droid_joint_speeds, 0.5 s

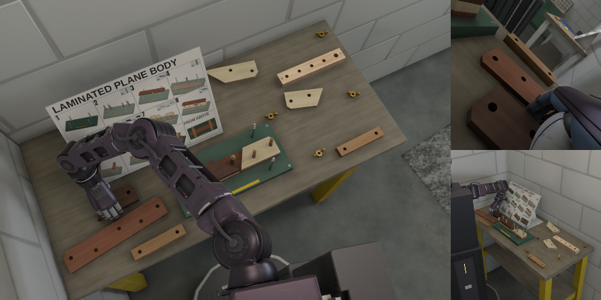R joints 70 64 -107 61 133 -77 -132, 381 -398 13, 0 0 -100, -39 92 0, 53, tips 13 7 105, 17 73 105, 3 72 105, -11 72 102, -23 74 92. Torso joints 726. Base. Camera 131 -69 1177, -8 -34 -94, -98 18 1

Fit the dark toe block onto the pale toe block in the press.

[0.15, 0.25, 0.03, 0.39, -0.12, -0.01, 0.21, 0.52, 0.000, 0.000, 0.000, 0.000, 0.000, 0.000, 0.000, 0.000, 0.000, 0.000, 0.000, 0.000, 0.000, 0.000, 0.000, 0.000, 0.000, 0.000, 0.000]
